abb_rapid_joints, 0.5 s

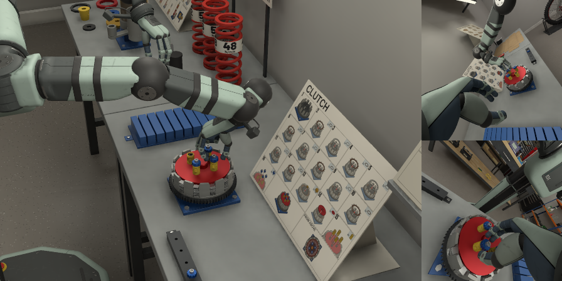R joints 97 20 14 38 -56 -99 -110, 519 -264 125, 1 1 -100, -90 43 0, 27, tips 12 20 104, 20 59 105, 6 60 106, -8 34 55. L joints 139 28 30 117 -6 -11 -54, 458 29 253, -5 -26 -97, -51 84 -20, 29, tips 13 -18 105, 20 -60 105, 5 -60 106, -8 -34 55. Torso joints 698. Base. Camera 95 -1469 1054, 27 78 -57, 94 -33 -1
T_ROB_R: MoveAbsJ [96.7,19.7,13.7,38.0,-55.9,-99.2,-109.5], vmax, fine, tool0;
T_ROB_R: g_MoveTo 27.2;
T_ROB_R: Set_thumb [12.0,19.9,103.9];
T_ROB_R: Set_index [20.3,59.4,105.1];
T_ROB_R: Set_middle [5.5,60.0,105.5];
T_ROB_R: Set_ring [-8.2,33.7,55.1];
T_ROB_L: MoveAbsJ [139.4,28.2,29.9,116.9,-5.7,-11.3,-53.8], vmax, fine, tool0;
T_ROB_L: g_MoveTo 29.2;
T_ROB_L: Set_thumb [12.6,-18.4,104.7];
T_ROB_L: Set_index [20.3,-60.1,105.2];
T_ROB_L: Set_middle [5.5,-60.2,105.7];
T_ROB_L: Set_ring [-8.1,-33.6,55.3];
Set_torso [697.8];
Set_base [0.0,0.0,0.0];

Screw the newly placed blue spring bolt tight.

T_ROB_R: MoveAbsJ [97.4,4.5,-10.0,36.2,-70.9,-99.5,-138.9], vmax, fine, tool0;
T_ROB_R: g_MoveTo 16.7;
T_ROB_R: Set_thumb [13.1,23.9,103.9];
T_ROB_R: Set_index [20.3,52.0,105.2];
T_ROB_R: Set_middle [5.5,52.8,104.9];
T_ROB_R: Set_ring [-8.2,33.8,54.6];
T_ROB_L: MoveAbsJ [139.3,28.1,29.9,116.9,-5.8,-11.2,-53.8], vmax, fine, tool0;
T_ROB_L: g_MoveTo 29.0;
T_ROB_L: Set_thumb [12.7,-18.2,104.7];
T_ROB_L: Set_middle [5.5,-60.3,105.7];
T_ROB_L: Set_ring [-8.1,-33.8,54.6];
